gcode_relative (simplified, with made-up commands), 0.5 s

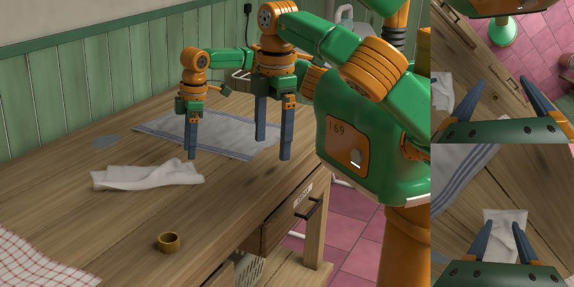R 311 -368 912, 7 -1 -100, 20 98 1, 45. L 278 -28 1063, 0 0 -100, 0 100 0, 80. Camera 718 715 1451, -37 -83 -41, -92 40 0

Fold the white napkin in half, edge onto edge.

T1 G91 G1 X-0.5 Y1.7 Z-12.7 A0.0 B0.0 C0.3 S45.1
